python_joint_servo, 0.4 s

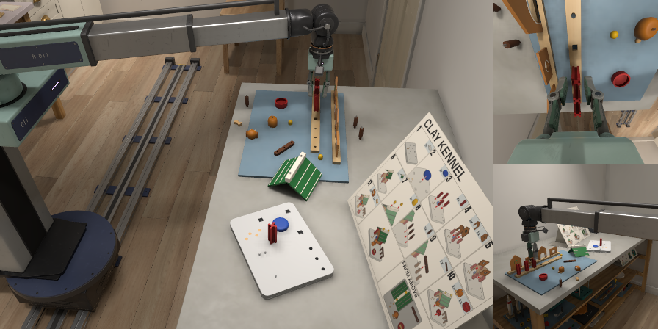R joints -11 92 256 239 0 -92 102, 986 181 90, -1 0 -100, -100 1 1, 29. Torso joints 615. Camera 936 -1012 826, -12 74 -66, 99 12 -4
arm.servo_j([-0.191, 1.605, 0.256, 0.239, -0.001, -1.612, 1.774])
arm.gripper.move(0.029)
torso.move(0.615)

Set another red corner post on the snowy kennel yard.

arm.servo_j([-0.191, 1.583, 0.256, 0.239, 0.000, -1.590, 1.774])
